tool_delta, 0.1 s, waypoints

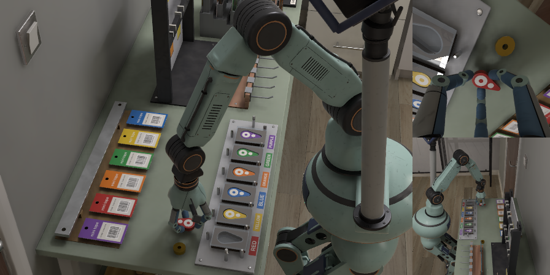R -51 1289 1053, 0 100 0, -97 0 24, 33, tips 0 -25 147, 21 12 147, -21 12 147. Base. Camera 2121, 0 68 73, 100 0 0

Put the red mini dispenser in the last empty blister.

R502492479500500468486t500502499i496498499m504498499 B501500500
